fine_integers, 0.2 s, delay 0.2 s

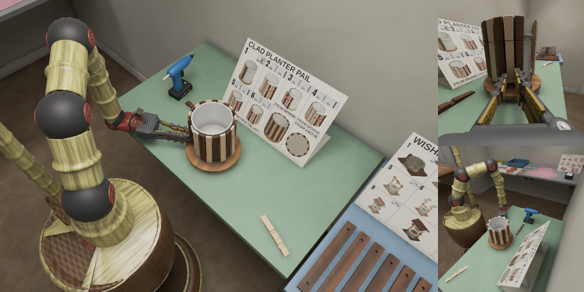R 424 79 68, 50 -87 -1, -87 -50 0, 18. Base. Camera 23 -472 1001, 40 38 -83, 69 -72 0
42373,7854,6830,15868,-9245,15761,1840,0,0,0

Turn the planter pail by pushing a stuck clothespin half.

42353,7902,6847,15861,-9253,15753,3340,-5,5,0
